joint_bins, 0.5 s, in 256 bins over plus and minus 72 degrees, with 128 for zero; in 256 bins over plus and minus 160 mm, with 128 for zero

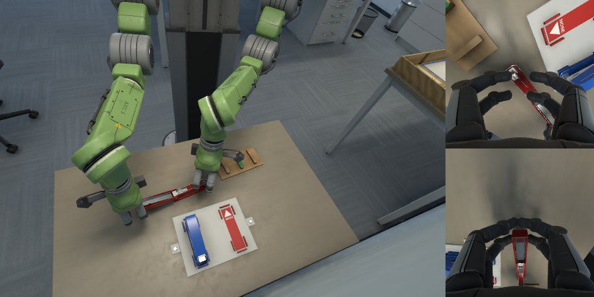R joints 6 -2 51 47 141 119 -67, 530 -243 48, -1 2 -100, -94 -35 0, 0, tips 18 -9 141, 18 4 139, -18 19 145, -18 -19 145. L joints -33 -8 42 68 143 111 -21, 463 -45 49, 16 -8 -98, 94 -29 17, 26, tips 18 22 131, 18 -20 130, -18 -20 131, -18 20 130. Torso joints 751. Base. Camera 782 -106 669, -56 17 -81, 15 98 11

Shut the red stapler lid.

128 128 128 128 128 128 128 0 128 142 120 128 109 115 128 111 115 128 145 115 137 125 121 136 143 127 178 37 128 127 127 128 131 127 128 130 127 128 125 127 128 128 128 128
